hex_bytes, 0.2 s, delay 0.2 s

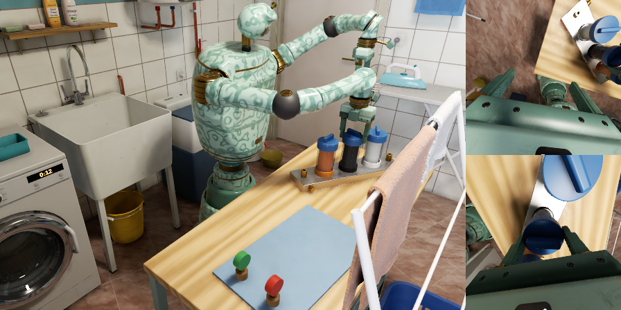R 437 525 1109, 0 100 0, 78 0 -63, 73. L 521 371 1353, 0 100 0, -58 0 -82, 110. Base. Camera 1539, 0 47 88, 100 1 0

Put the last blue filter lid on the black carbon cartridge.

8008008008047FCCBF6C5800800800800800800000800800800
